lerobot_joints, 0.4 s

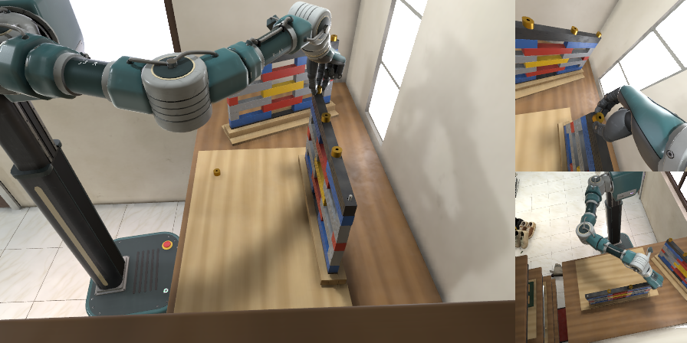R joints 88 31 -84 70 88 -58 -3, 693 -60 298, -1 -1 -100, 74 67 -1, 15, tips 15 33 124, 23 62 125, 6 62 125, -10 40 62, -21 39 57. Torso joints 767. Base. Camera 417 -797 743, 11 71 -70, 99 -17 -2
{"j1.pos": 87.6, "j2.pos": 30.6, "j3.pos": -83.9, "j4.pos": 69.9, "j5.pos": 88.3, "j6.pos": -57.6, "j7.pos": -3.5, "grip.pos": 15, "thumb_x.pos": 14.8, "thumb_y.pos": 32.5, "thumb_z.pos": 123.7, "index_x.pos": 23.1, "index_y.pos": 62.2, "index_z.pos": 125.0, "middle_x.pos": 6.4, "middle_y.pos": 62.3, "middle_z.pos": 125.1, "ring_x.pos": -9.8, "ring_y.pos": 40.1, "ring_z.pos": 62.5, "little_x.pos": -20.7, "little_y.pos": 38.9, "little_z.pos": 56.7, "t1.pos": 767.3, "forward.pos": 0.0, "left.pos": 0.0, "turn_left.pos": 0.0}

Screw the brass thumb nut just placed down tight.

{"j1.pos": 92.0, "j2.pos": 27.5, "j3.pos": -91.5, "j4.pos": 78.7, "j5.pos": 61.5, "j6.pos": -68.6, "j7.pos": 58.2, "grip.pos": 0, "thumb_x.pos": 16.7, "thumb_y.pos": 47.1, "thumb_z.pos": 119.0, "index_x.pos": 22.1, "index_y.pos": 55.2, "index_z.pos": 123.0, "middle_x.pos": 5.3, "middle_y.pos": 53.3, "middle_z.pos": 121.2, "ring_x.pos": -9.7, "ring_y.pos": 40.4, "ring_z.pos": 57.6, "little_x.pos": -20.5, "little_y.pos": 39.0, "little_z.pos": 53.1, "t1.pos": 767.3, "forward.pos": 0.0, "left.pos": 0.0, "turn_left.pos": 0.0}
